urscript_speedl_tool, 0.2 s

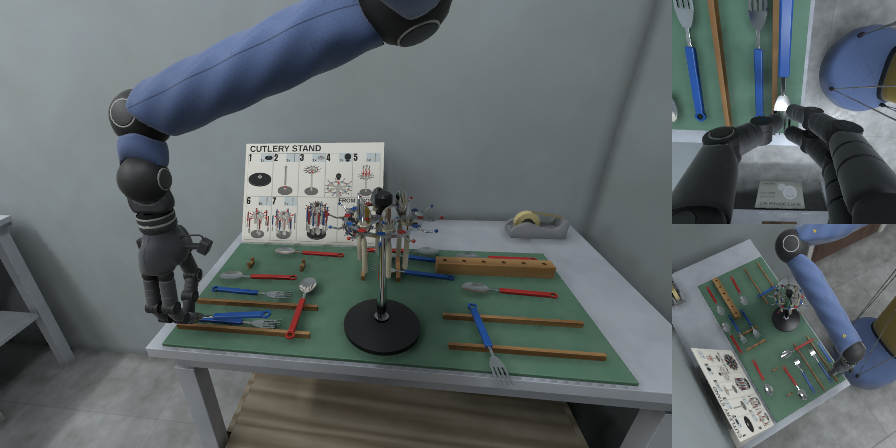R -313 431 524, 0 100 0, -16 0 -99, 2, tips 0 -12 176, 15 12 179, -15 12 178. Base. Camera 504, -2 44 90, 100 5 0

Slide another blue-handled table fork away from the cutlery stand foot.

speedl(in_tool([0.003, -0.211, -0.068, 0.00, -0.01, 0.37]), a=5)
rq_move(255)
set_thumb([0.000, 0.000, 0.000])
set_index([0.000, 0.000, 0.000])
set_middle([0.000, 0.000, 0.000])
set_base([0.000, 0.000, 0.00])
